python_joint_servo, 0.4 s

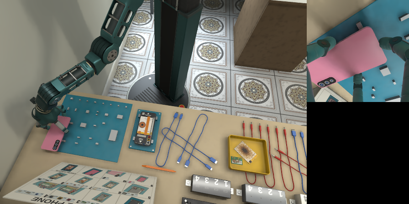R joints -7 40 55 -21 -61 -147, 653 32 40, 0 0 -100, -93 38 0, 82, tips 0 -50 152, 41 24 152, -44 25 153. Torso joints 650. Base. Camera 546 582 860, -31 -37 -88, -75 67 -1
arm.servo_j([-0.115, 0.699, 0.964, -0.362, -1.058, -2.559])
arm.gripper.move(0.082)
arm.move_thumb(0.000, -0.050, 0.152)
arm.move_index(0.041, 0.024, 0.152)
arm.move_middle(-0.044, 0.025, 0.153)
torso.move(0.650)
base.move(0.000, 0.000, 0.000)

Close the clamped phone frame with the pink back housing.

arm.servo_j([-0.199, 0.559, 1.284, -0.381, -1.256, -2.547])
arm.gripper.move(0.067)
arm.move_thumb(0.000, -0.041, 0.152)
arm.move_index(0.032, 0.019, 0.151)
arm.move_middle(-0.034, 0.017, 0.152)
